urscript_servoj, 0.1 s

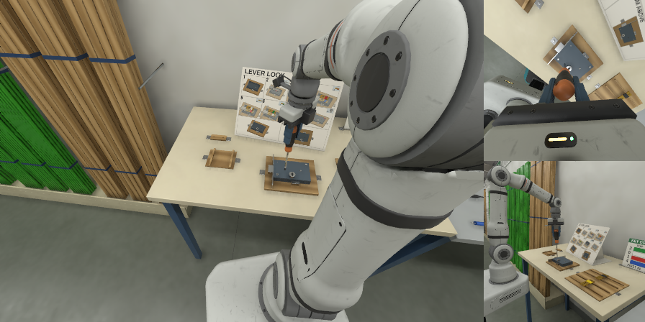R joints 13 -1 116 0 64 -46, 433 -90 1100, 0 -1 -100, 54 -84 1, 33. Torso joints 477. Base. Camera 0 137 1506, 66 -11 -75, -16 -99 0
servoj([0.2350, -0.0146, 2.0282, -0.0054, 1.1222, -0.8055])
rq_move(179)
set_torso([0.477])
set_base([0.000, 0.000, 0.0000])

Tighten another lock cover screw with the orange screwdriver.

servoj([0.1949, -0.0323, 2.0471, -0.0108, 1.1164, -1.2325])
rq_move(201)
set_base([0.000, 0.000, -0.0002])
